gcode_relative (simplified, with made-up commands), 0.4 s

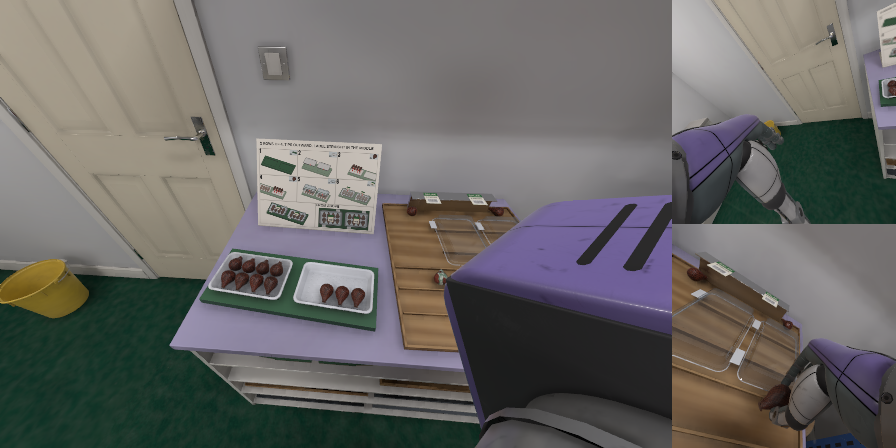R 136 -722 882, -1 -1 -100, 64 -77 0, 17, tips 15 24 124, 15 69 125, 7 43 65, -10 41 57. L 349 471 1181, 0 0 -100, -100 0 0, 96, tips 15 12 123, 21 -106 124, 4 -106 125, -13 -107 122. Base. Head -34 42. Camera 139 -47 1359, 61 -42 -68, -56 -83 0

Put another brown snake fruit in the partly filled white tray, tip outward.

T1 G91 G1 X65.6 Y70.3 Z4.1 A0.2 B0.2 C7.4 S2.7
T1 M100 (middle) 0.1 0.5 -1.6
